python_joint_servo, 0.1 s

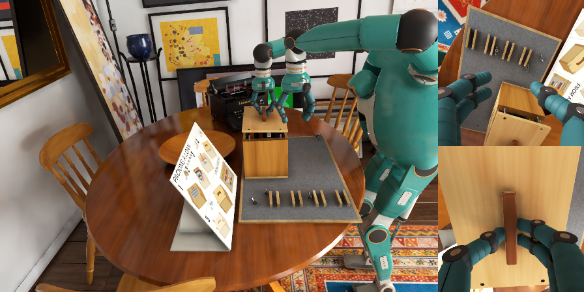R joints 97 26 -69 66 89 -94 -120, 530 2 254, 0 0 -100, -100 0 0, 10, tips 0 -14 145, 12 13 146, -12 13 146. L joints 120 81 -103 105 -67 82 58, 441 293 337, 0 0 -100, 97 25 1, 49, tips 0 34 146, 12 -33 146, -12 -33 146. Torso joints 480. Base. Camera 567 1273 736, 12 -89 -44, -99 -8 -9
right.servo_j([1.701, 0.447, -1.211, 1.150, 1.554, -1.633, -2.090])
right.gripper.move(0.010)
right.move_thumb(0.000, -0.014, 0.145)
right.move_index(0.012, 0.013, 0.146)
right.move_middle(-0.012, 0.013, 0.146)
left.servo_j([2.087, 1.406, -1.797, 1.832, -1.176, 1.424, 1.004])
left.gripper.move(0.049)
left.move_thumb(0.000, 0.034, 0.146)
left.move_index(0.012, -0.033, 0.146)
left.move_middle(-0.012, -0.033, 0.146)
torso.move(0.480)
base.move(0.000, 0.000, 0.000)

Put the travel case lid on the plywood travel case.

right.servo_j([1.696, 0.438, -1.211, 1.127, 1.558, -1.636, -2.109])
right.gripper.move(0.000)
right.move_thumb(0.000, 0.010, 0.132)
right.move_index(0.012, -0.006, 0.137)
right.move_middle(-0.012, -0.008, 0.137)
left.servo_j([2.086, 1.406, -1.797, 1.831, -1.176, 1.424, 1.004])
left.gripper.move(0.050)
